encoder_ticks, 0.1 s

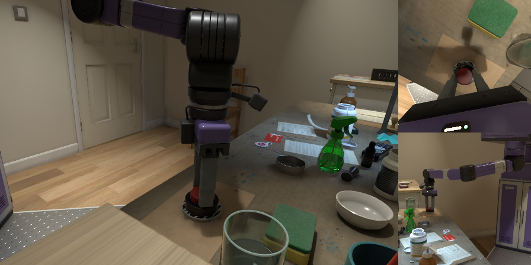R joints 31 81 92 73 98 85 75, 566 -565 41, 0 0 -100, 0 -100 0, 43. Torso joints 328. Camera 472 -941 292, 20 92 -33, 98 -19 6
2405,2968,3094,2873,3168,3020,2906,43,328

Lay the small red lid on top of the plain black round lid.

2407,2968,3094,2869,3168,3019,2909,61,328
